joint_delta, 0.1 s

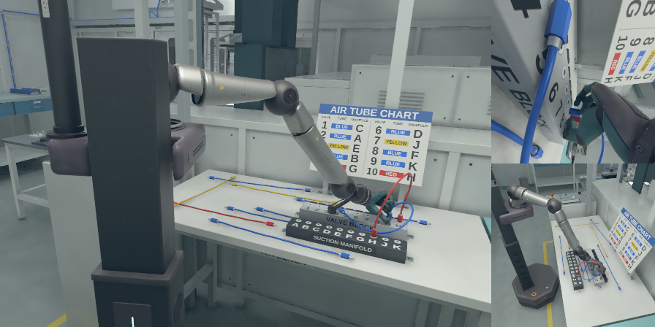R joints 60 97 -13 46 0 -27 -47, 357 -695 46, -22 -76 -61, 94 -33 7, 15, tips 18 26 107, 17 68 107, 7 43 71, -10 40 66, -22 40 56. Torso joints 880. Base. Camera -753 -289 554, 95 8 -29, 9 -100 2

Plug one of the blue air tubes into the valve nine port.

R494488499521507493497501t500500499i499499500m499501506r500501503l500500502 B500500500
